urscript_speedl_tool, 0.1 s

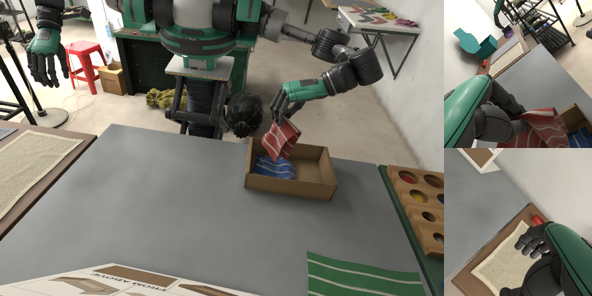R -476 345 707, 0 99 -10, 6 -10 -99, 60, tips 15 9 125, 21 85 125, 4 84 126, -13 85 122, -28 87 109. L 173 354 556, -26 97 3, 95 26 -16, 0, tips 14 -37 126, 22 -51 126, 4 -51 125, -12 -47 122, -27 -49 109. Base. Camera 1357, 3 65 76, 100 -5 0

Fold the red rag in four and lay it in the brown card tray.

speedl(in_tool([0.000, 0.000, 0.000, 0.00, 0.00, 0.00]), a=5) # right
rq_move(95) # right
set_thumb([0.000, 0.000, 0.000]) # right
set_index([0.000, 0.000, 0.000]) # right
set_middle([0.000, 0.000, 0.000]) # right
set_ring([0.000, 0.000, 0.000]) # right
set_little([0.000, 0.000, 0.000]) # right
speedl(in_tool([0.012, 0.012, 0.062, 0.12, 0.01, 0.00]), a=5) # left
rq_move(255) # left
set_thumb([0.000, 0.000, 0.000]) # left
set_index([0.000, 0.000, 0.000]) # left
set_middle([0.000, 0.000, 0.000]) # left
set_ring([0.000, 0.000, 0.000]) # left
set_little([0.000, 0.000, 0.000]) # left
set_base([0.000, 0.000, 0.00])
